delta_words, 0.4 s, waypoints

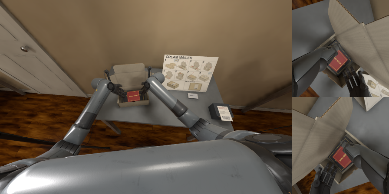R -83 590 449, -95 32 1, 31 90 30, 27, tips 58 103 74, 33 143 96, 6 150 105, -22 145 96. L -130 589 445, 91 32 24, 38 -90 -23, 25, tips 58 -103 74, 33 -143 96, 6 -145 109, -22 -144 97. Base. Head -6 58. Camera 1524, 0 85 53, 100 0 0

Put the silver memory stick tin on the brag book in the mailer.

R right 3 up 52 near 9 tipaway 0 open 1i500501500m500503496r500500500 L up 52 near 10 tipaway 0 open 4t500500500i500500500m500493493r500500500 B500500500
